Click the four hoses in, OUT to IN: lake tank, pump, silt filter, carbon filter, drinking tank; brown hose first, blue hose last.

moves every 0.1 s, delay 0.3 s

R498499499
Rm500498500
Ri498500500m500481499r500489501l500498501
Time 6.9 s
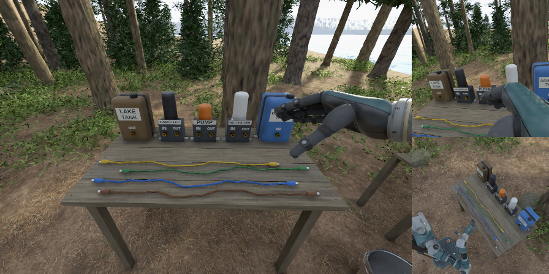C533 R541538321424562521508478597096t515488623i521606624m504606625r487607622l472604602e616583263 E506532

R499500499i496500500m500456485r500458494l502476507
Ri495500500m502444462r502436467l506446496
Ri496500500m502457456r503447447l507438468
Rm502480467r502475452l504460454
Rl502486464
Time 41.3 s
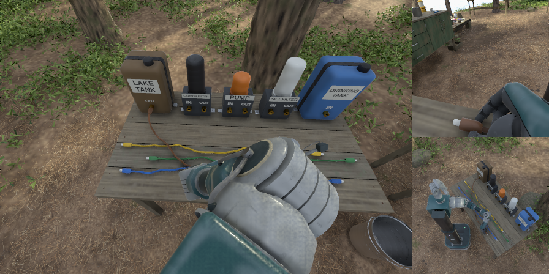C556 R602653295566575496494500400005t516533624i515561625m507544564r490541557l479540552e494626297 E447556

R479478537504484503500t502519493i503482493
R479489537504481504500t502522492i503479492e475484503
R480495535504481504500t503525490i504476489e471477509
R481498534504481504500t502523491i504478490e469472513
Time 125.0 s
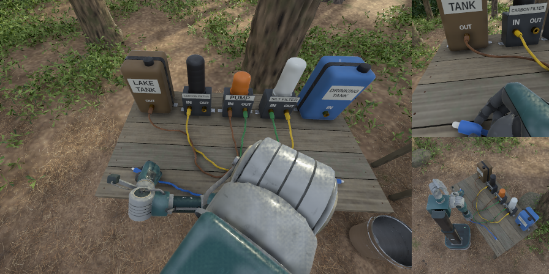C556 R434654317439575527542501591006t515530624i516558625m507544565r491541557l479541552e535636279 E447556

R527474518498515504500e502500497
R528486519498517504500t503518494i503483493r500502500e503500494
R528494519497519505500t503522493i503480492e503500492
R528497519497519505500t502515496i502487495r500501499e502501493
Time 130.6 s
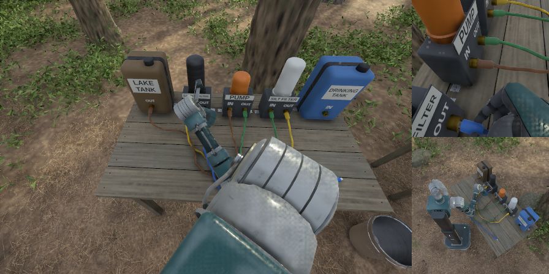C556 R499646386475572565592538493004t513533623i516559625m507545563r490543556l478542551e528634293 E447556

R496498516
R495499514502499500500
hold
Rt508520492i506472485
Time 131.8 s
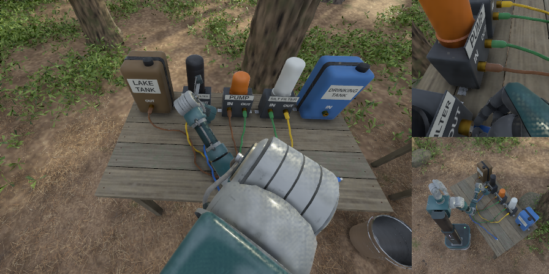C556 R499644390476572565592537493000t514539621i516557625m507544566r490542558l479541553e527633296 E447556

R499501500500500500500t499500500i500499500m500501499r500500499l500501499
R501499498t499500499i500501500m500500498
Rt498499499i499503500m500500498
Rt499498499i499504500
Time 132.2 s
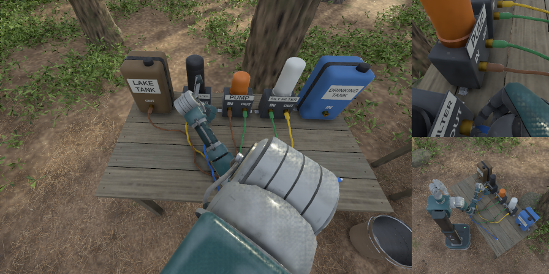C556 R499644389476572566592537493000t515538622i516557625m507544568r490541560l478540554e527633295 E447556

Rt499497500i499504500
R500500498t500490502i499511501m500500502r500500502l500500502
Rt501484502i500516500m500501504r500499504
Rt501486502i500512500m500500504r500499504l501498503
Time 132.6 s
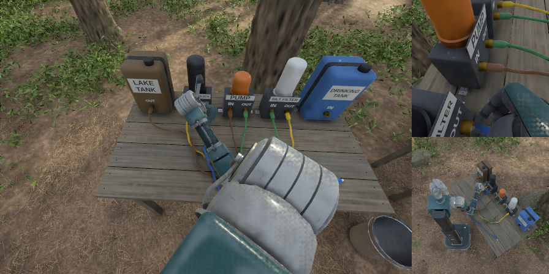C556 R500644389476572566592537493001t514536621i516561625m507544566r490541559l478541553e528633294 E447556

Ri500506500m499501504r500499505l501498503
Rm499499505r500500502
Rr500500502l500500502
Rt500499501m500500502l500500502
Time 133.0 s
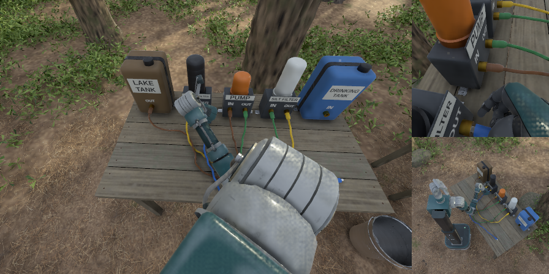C556 R500644389476572566592537493023t515521623i515575625m507544570r490540563l479539557e528633294 E447556

Rm500500501
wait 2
R499501494502501500500r500500501
R499503490505502500500
R498505485508502499500
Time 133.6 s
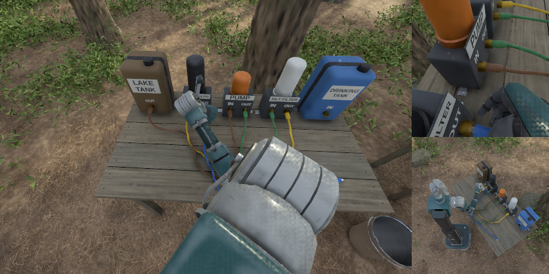C556 R500644389476572566592537493025t515519624i515575625m506543574r490540565l479539559e528633294 E447556

R497506483509502499500
R497506485508501499500e508503483
R498503490505501500500
R500501495503501500500
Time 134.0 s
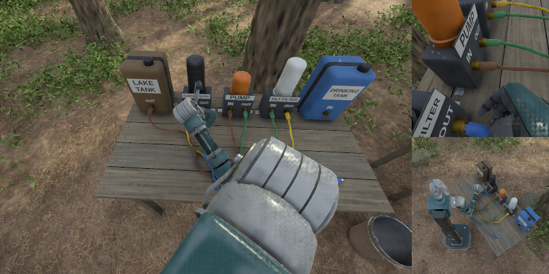C556 R499646384479566572593537494025t515519625i515575625m506543574r490540566l479539559e529635287 E447556

hold
hold
hold
R500500499501500500500t501501500i500499500
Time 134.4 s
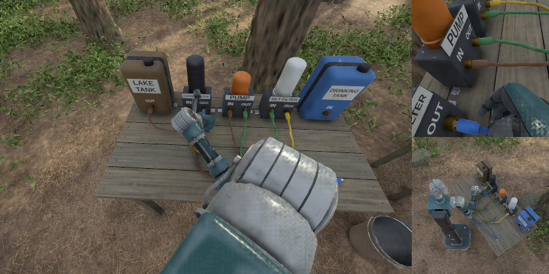C556 R499647382480562576593537494025t515519625i515575625m506543574r490540566l479539559e531635284 E447556

R500501498502500500500t501509499i501492499m500500499r500500499
R500501498503500500500t500503500i500498500m500501500r499500500
R500501499t500506499i500495499
R500500499t501516496i501485496m500500498r500501498l500501498
R500500499501500500500t500498500i499500500m500500501r500501500l500500501
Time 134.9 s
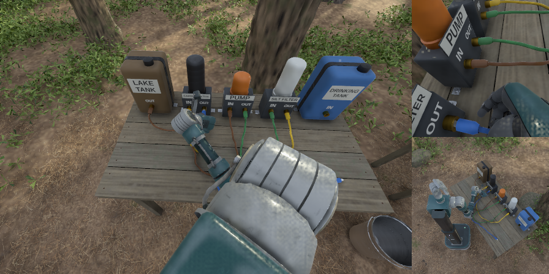C556 R499648382480560577593537495017t515525624i516570625m506543574r490540566l479539559e531636283 E447556

Rt500498501i500502501m500500501l500500501
Rt500497501i500504501r500500501
Rt501511498i501490498m500500498r500500498l500500498
Rt500501500i499500500m500499500r500499500l501500500
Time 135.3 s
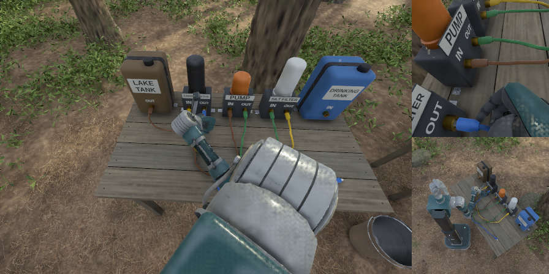C556 R498648382480559578593537496013t515528624i515568625m506544574r490541566l478539560e532636282 E447556

Rt499502501i499499501
Rt500499501m500500501
Rt501511497i502490497m500501498r500501498l500500498
Rt502522492i503479493m500500497r500500497
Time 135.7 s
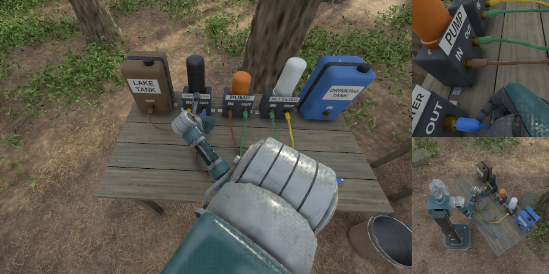C556 R498648382480559578593537496009t515530624i515566625m506543574r490540565l479539559e532636282 E447556

Rt500498501i500498501m500500501r500500501l500500501
Rt500506499i500494499m500500501r500500501l500500501
Rt502518494i503483494m500500498r500501499l500501499
Rt504530487i505473487r500500497l501500497
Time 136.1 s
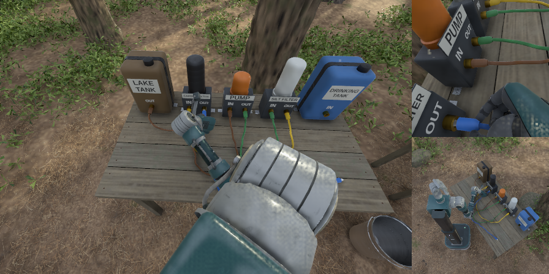C556 R498648382480559578593537496003t515535623i516561624m506543572r490540564l479539558e532636282 E447556

Rt504528487m500500497r500500497l501500497
Rt504529487i505473487m500500497r500500497l501501498
Rm500500497r500500497l500500498
Rm500500497l500500498
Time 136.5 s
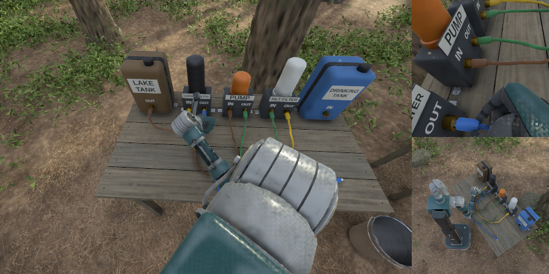C556 R498648382480559578593537496001t515536623i516560624m506543570r490540563l479539557e532636282 E447556

Rt504529487i505472487m500500497r500500497l500500498
R500498500500500500500
R499496501497500501500m500500497r500501497l500501498
R499494501494501501500
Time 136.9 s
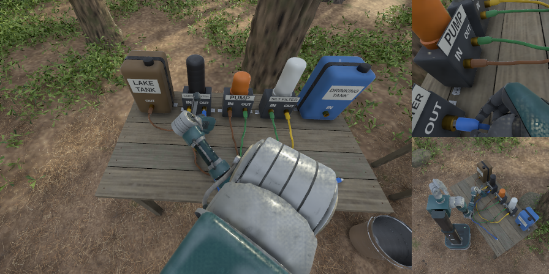C556 R498648382480559578593537496001t515536623i516560624m506544567r490540560l479540554e532636282 E447556

R499495501495501500500
R499497501498500500500m500501498r499501499l500501499
hold
hold
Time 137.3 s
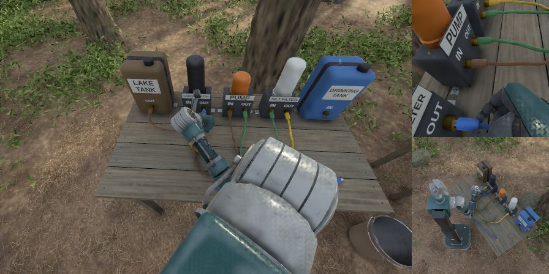C556 R498647382480564575592538492000t514537623i516561625m507544564r490541557l478541552e529635285 E447556

R498498501498504500500t505531484i506468484m500501500r500502499l500500499
R496497501497507500500t505532484
R496497503498506500500
R497498506i506467483
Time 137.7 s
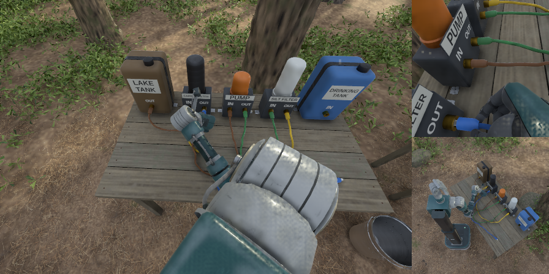C556 R498647382481565574592538490001t514537623i516561625m507545563r490542556l478542551e528635286 E447556

R498498508t505532484
R499497510
R499498512
R498498513
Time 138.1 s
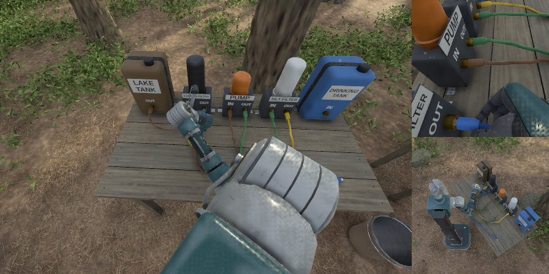C556 R497647383485567573591537484001t514538623i515561625m507545563r490543556l478541551e524635289 E447556

R498498515
R498497517e500496512
R497497519e500496513
R497497517
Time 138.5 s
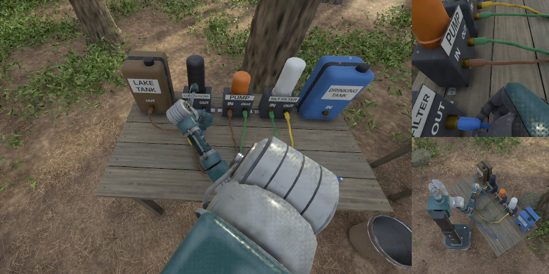C556 R497647385486568572591537483000t512539623i515563625m507545563r490543556l478541551e523634291 E447556

hold
R498497516
hold
hold
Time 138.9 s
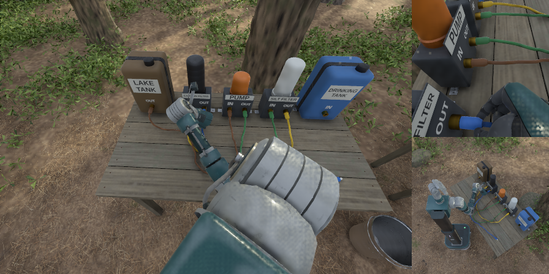C556 R497646387486568572591537483000t508542621i515567626m507545563r490543556l478541551e523634293 E447556

R499499505501499500500t512525488
R500499500500500500500t511517493i506468488m500500502r500499502l501500501
R500499500t508497500i502487496m500499504r500499504l501498506
Rt507484503i501500499m500498509r500496507l501498505
Rt507482503i500502499m500499505r500498508l501498507
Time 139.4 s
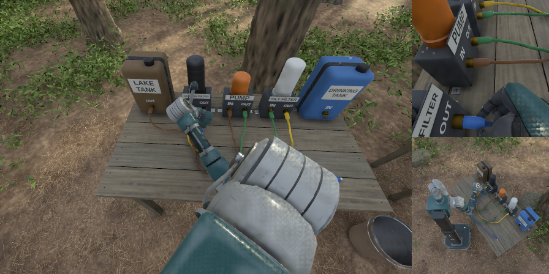C556 R497646386486568572591537483000t508543621i515567626m507545563r490543556l478541551e523634292 E447556

R499498500t506484503i500503500
Rt501493501m500500502l500500503
R500498496t500497500i500502500
R500491492t499500500r500500501
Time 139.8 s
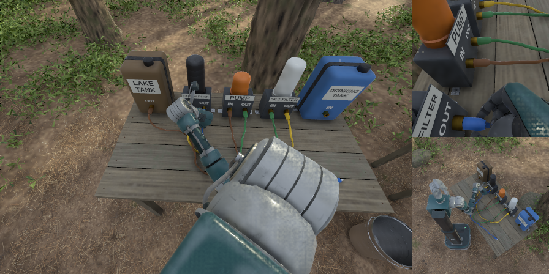C556 R497646386486568572591537483014t515527624i515569625m507543570r490540564l479539558e523634291 E447556

R501483487m500500502
R510477482m499500502
R523477480499501500500i500499500m499500502e516502495
R538481481499504499500e522501494
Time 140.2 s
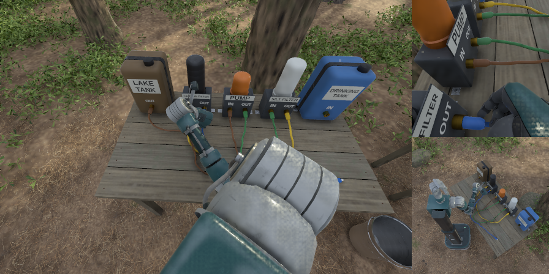C556 R497644384486568572591537483020t515523624i515572625m507543572r490540566l478539559e523634290 E447556

R547487483498507499500e524501492
R552492485497511498500e521500493
R553495487497514497500e518499496
R553497489497516496500e507500495
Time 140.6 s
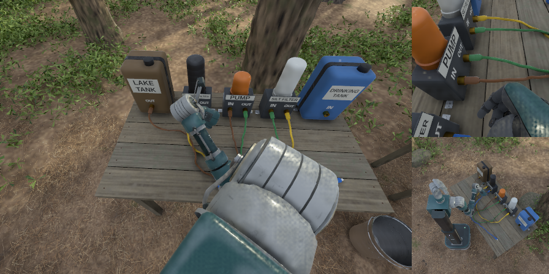C556 R508636376489569572591536480020t515523625i515571625m506543574r490540566l478539559e531635286 E447556

R552497489496517496500e493502494
R552498488495518496500e486502495
R552498488496518496500e486501498
R552499486496518496500e490501500
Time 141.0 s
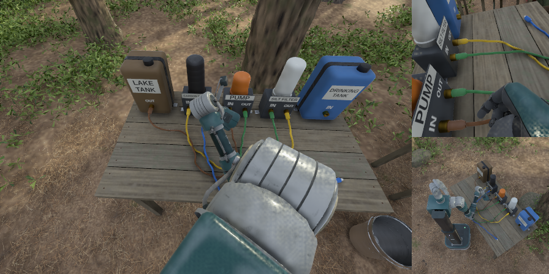C556 R531634371505572569586532461020t515523625i515571625m506543574r490540566l478539559e534635284 E447556

R551500484496517496500e493501502
R550501481495517496500e497500502
R549501478496518495500e498499503
R548501476496518495500e490500503
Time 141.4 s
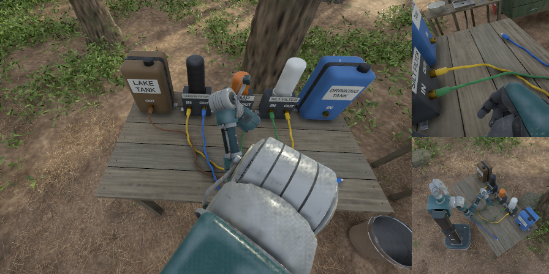C556 R554634366525576560575524438020t515523625i515571625m506543574r490540566l478539559e530636283 E447556

R547502474496517496500e481500506
R545503471496517496500e476498509
R545504470496518496500e476496513
R544504469496518496500e478494519
